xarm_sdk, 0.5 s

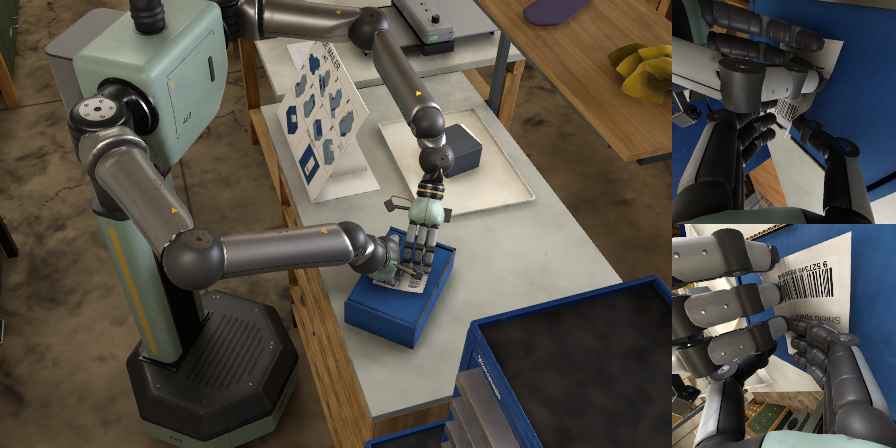R 599 -44 103, 7 66 -75, -8 -75 -66, 15, tips 0 -17 145, 23 14 146, 0 16 147, -23 16 147. L 656 -42 113, 7 -70 -71, -8 71 -70, 17, tips 0 19 145, 23 -17 147, 0 -17 147, -23 -16 147. Base. Camera 828 -1004 1225, -25 65 -72, 94 35 -1
right.set_servo_cartesian([599.2, -44.3, 103.3, -138.8, 0.0, -6.1])
right.set_gripper_position(101)
right.move_thumb(0.0, -17.2, 144.9)
right.move_index(23.0, 14.4, 146.1)
right.move_middle(0.0, 15.5, 146.6)
right.move_ring(-23.0, 15.8, 146.8)
left.set_servo_cartesian([655.9, -42.3, 112.7, -135.4, -0.5, -173.7])
left.set_gripper_position(117)
left.move_thumb(0.0, 18.6, 144.8)
left.move_index(23.0, -16.6, 146.5)
left.move_middle(0.0, -16.5, 146.6)
left.move_ring(-23.0, -16.5, 146.6)
base.move(0.0, 0.0, 0.0)

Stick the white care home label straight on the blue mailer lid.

right.set_servo_cartesian([599.0, -48.2, 92.7, -138.8, 0.0, -6.1])
right.move_thumb(0.0, -17.6, 144.9)
right.move_index(23.0, 15.4, 146.5)
right.move_middle(0.0, 15.6, 146.2)
right.move_ring(-23.0, 15.5, 146.7)
left.set_servo_cartesian([654.8, -42.5, 112.8, -135.4, -0.6, -173.7])
left.move_thumb(0.0, 18.4, 144.8)
left.move_index(23.0, -16.7, 146.5)
left.move_middle(0.0, -17.0, 146.5)
left.move_ring(-23.0, -16.8, 146.7)
base.move(0.0, 0.1, 0.0)
